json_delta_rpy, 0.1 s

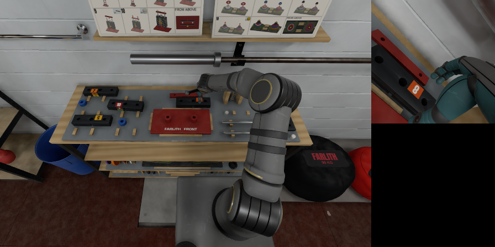R 607 86 129, 0 0 -100, 100 -1 0, 68, tips 13 -1 104, 18 79 105, 3 79 105. Base. Head 0 57. Camera 11 160 787, 54 0 -84, 0 -100 0

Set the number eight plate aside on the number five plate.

{"arm": {"position": {"x": 4.6, "y": 3.1, "z": -6.1}}}
